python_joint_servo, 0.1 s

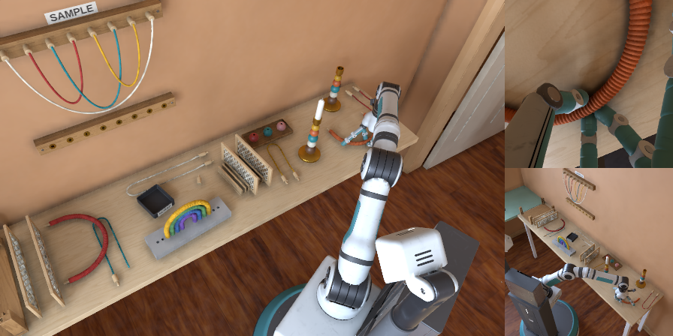R joints 70 39 65 0 76 129, 282 -618 14, 1 -1 -100, -95 33 -1, 13, tips 0 -15 146, 107 -35 134, 8 12 146, -8 12 146, -107 -35 134. Torso joints 362. Base. Camera 45 561 1178, 35 -52 -78, -80 -60 4
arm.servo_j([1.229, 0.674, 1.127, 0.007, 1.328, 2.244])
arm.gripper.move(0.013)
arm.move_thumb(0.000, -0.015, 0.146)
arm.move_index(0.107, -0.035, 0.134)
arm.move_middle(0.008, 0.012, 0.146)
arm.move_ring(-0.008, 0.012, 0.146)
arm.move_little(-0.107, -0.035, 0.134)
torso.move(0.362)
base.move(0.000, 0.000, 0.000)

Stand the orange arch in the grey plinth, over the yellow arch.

arm.servo_j([1.229, 0.673, 1.127, 0.009, 1.331, 2.244])
arm.gripper.move(0.000)
arm.move_thumb(0.000, -0.010, 0.144)
arm.move_index(0.101, -0.033, 0.139)
arm.move_middle(0.006, 0.008, 0.145)
arm.move_ring(-0.007, 0.009, 0.145)
arm.move_little(-0.101, -0.033, 0.139)
